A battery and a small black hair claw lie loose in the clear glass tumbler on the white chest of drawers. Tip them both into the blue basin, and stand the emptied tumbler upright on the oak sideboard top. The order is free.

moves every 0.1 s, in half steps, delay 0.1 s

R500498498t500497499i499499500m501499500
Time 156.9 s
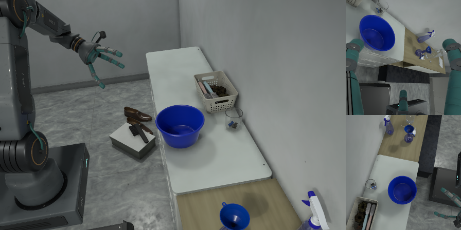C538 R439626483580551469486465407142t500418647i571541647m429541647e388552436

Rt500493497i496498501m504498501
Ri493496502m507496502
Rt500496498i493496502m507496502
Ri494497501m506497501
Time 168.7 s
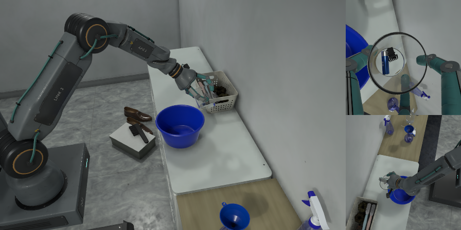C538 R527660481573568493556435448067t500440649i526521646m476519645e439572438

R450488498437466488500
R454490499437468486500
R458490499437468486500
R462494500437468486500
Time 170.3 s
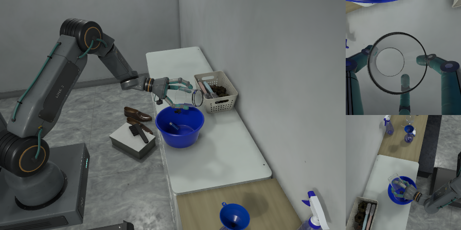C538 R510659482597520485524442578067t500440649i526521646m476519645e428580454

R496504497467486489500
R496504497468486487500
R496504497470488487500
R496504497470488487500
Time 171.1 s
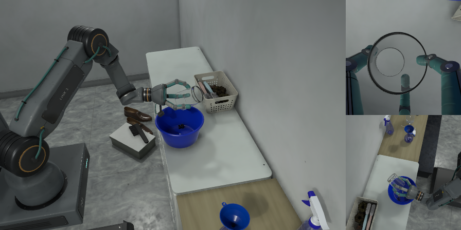C538 R509661483600501496504473596067t500440649i526521646m476519645e430587457

R498500498485494492500
R498500498489494494500
R498498498493496495500
hold
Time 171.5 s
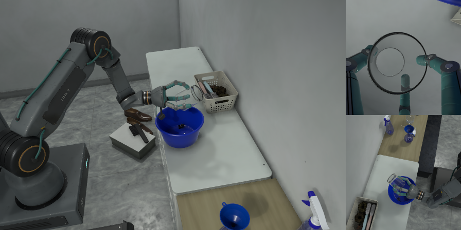C538 R509661483600497500499482598067t500440649i526521646m476519645e432589458

R500498498
hold
hold
hold
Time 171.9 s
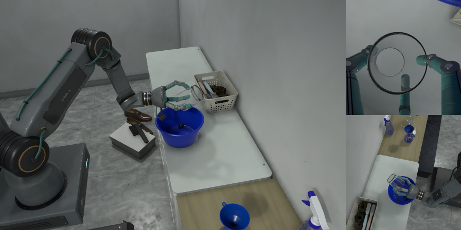C538 R509661483600496501498483599067t500440649i526521646m476519645e432590458

hold
hold
R501498492488502502500
R502500488475504506500
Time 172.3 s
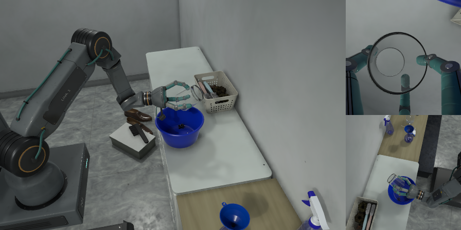C538 R509661483600496501499483599067t500440649i526521646m476519645e432590458

R505500483464504508500
R505502479456504509500
R509502469447504512500
R510502461439504516500
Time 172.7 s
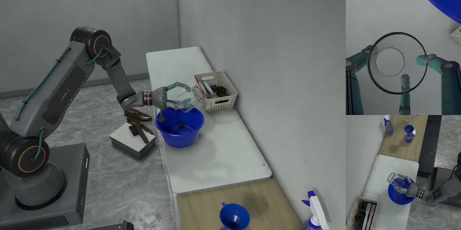C538 R510662480600501499501507600067t500440649i526521646m476519645e433588457

R514500452434502520500
R515500444430500521500
R516498438429498523500
R519498434429498523500
